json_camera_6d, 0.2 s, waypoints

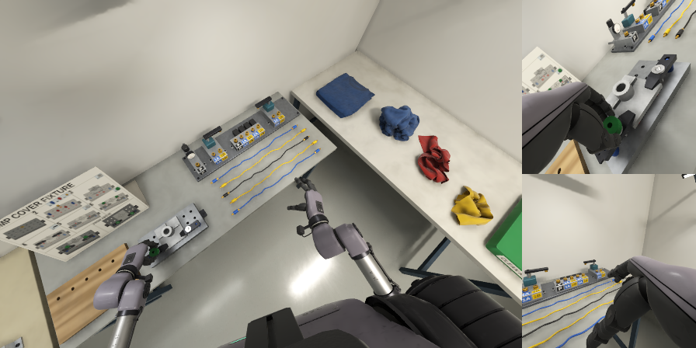R 133 80 693, -48 -15 87, 32 -95 2, 96, tips 15 -12 123, 26 105 124, 5 106 125, -16 106 122, -40 102 103. L -464 338 751, 0 36 93, 25 90 -35, 29, tips 15 -24 125, 22 -68 126, 5 -69 126, -11 -40 65, -27 -38 59. Base. Camera 1765, 0 -36 -93
{"right": {"position": [0.133, 0.080, 0.693], "rotation": [-0.818, -0.286, -0.500, 0.322, -0.947, 0.016], "gripper": 0.096, "thumb": [0.015, -0.012, 0.123], "index": [0.026, 0.105, 0.124], "middle": [0.005, 0.106, 0.125], "ring": [-0.016, 0.106, 0.122], "little": [-0.040, 0.102, 0.103]}, "left": {"position": [-0.464, 0.338, 0.751], "rotation": [0.967, -0.236, 0.092, 0.253, 0.901, -0.352], "gripper": 0.029, "thumb": [0.015, -0.024, 0.125], "index": [0.022, -0.068, 0.126], "middle": [0.005, -0.069, 0.126], "ring": [-0.011, -0.040, 0.065], "little": [-0.027, -0.038, 0.059]}, "base": [0.000, 0.000, 0.000]}

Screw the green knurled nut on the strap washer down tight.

{"right": {"position": [0.133, 0.080, 0.693], "rotation": [-0.818, -0.286, -0.499, 0.322, -0.947, 0.016], "gripper": 0.096, "thumb": [0.015, -0.012, 0.123], "index": [0.026, 0.105, 0.124], "middle": [0.005, 0.106, 0.125], "ring": [-0.016, 0.106, 0.122], "little": [-0.040, 0.102, 0.103]}, "left": {"position": [-0.464, 0.339, 0.751], "rotation": [0.983, -0.173, 0.067, 0.185, 0.915, -0.357], "gripper": 0.012, "thumb": [0.019, -0.064, 0.107], "index": [0.020, -0.049, 0.119], "middle": [0.005, -0.051, 0.117], "ring": [-0.011, -0.040, 0.063], "little": [-0.027, -0.038, 0.057]}, "base": [0.000, 0.000, 0.000]}
